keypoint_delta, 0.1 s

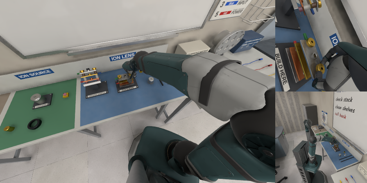R -45 455 415, 13 97 19, -71 -4 70, 10, tips 16 29 107, 18 63 108, 7 44 66. Base. Head 23 58. Camera 547, 0 85 53, 100 0 0

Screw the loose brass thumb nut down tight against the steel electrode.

R507498509479504487497505476t503516492i503482490m500500497 B500500500
